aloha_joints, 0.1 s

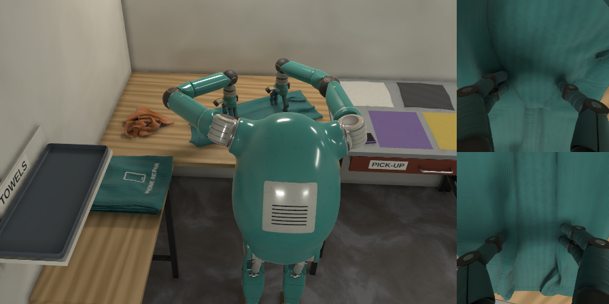R joints 116 23 -84 43 97 -84 16, 641 -12 820, 0 0 -100, 89 46 0, 85, tips 0 -52 146, 12 51 146, -12 50 147. L joints 90 69 -60 104 86 -90 -98, 515 235 822, 1 1 -100, 89 45 1, 80, tips 0 49 146, 12 -48 146, -12 -48 147. Torso joints 385. Base. Camera -1267 160 2074, 77 3 -63, 5 -100 0
[1.574, 1.205, -1.054, 1.809, 1.494, -1.571, -1.715, 0.63, 0.000, 0.049, 0.146, 0.012, -0.048, 0.146, -0.012, -0.048, 0.147, 2.018, 0.402, -1.463, 0.742, 1.690, -1.464, 0.287, 0.67, 0.000, -0.052, 0.146, 0.012, 0.051, 0.146, -0.012, 0.050, 0.147, 0.385, 0.000, 0.000, 0.000]

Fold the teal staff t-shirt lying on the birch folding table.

[1.559, 1.214, -1.047, 1.872, 1.489, -1.564, -1.586, 0.65, 0.000, 0.049, 0.146, 0.012, -0.051, 0.146, -0.012, -0.050, 0.147, 2.019, 0.357, -1.458, 0.649, 1.689, -1.479, 0.169, 0.68, 0.000, -0.052, 0.146, 0.012, 0.051, 0.146, -0.012, 0.051, 0.147, 0.385, 0.000, 0.000, 0.000]
